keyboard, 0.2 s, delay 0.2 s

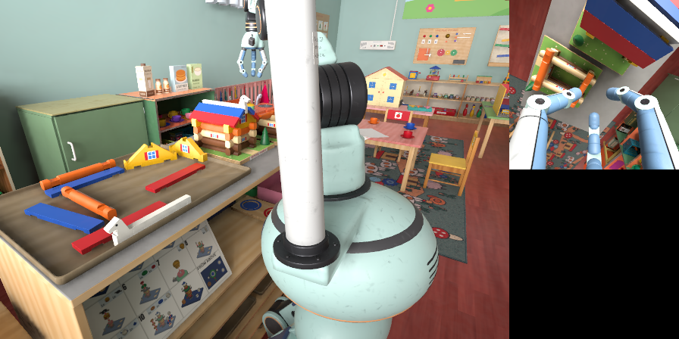R -7 99 1199, -1 100 0, -84 -1 55, 43, tips 0 -30 147, 25 15 147, -26 15 147. Base. Camera 1197, 0 40 92, 100 -1 0

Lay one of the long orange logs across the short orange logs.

> x1 B 0 5 -0.1
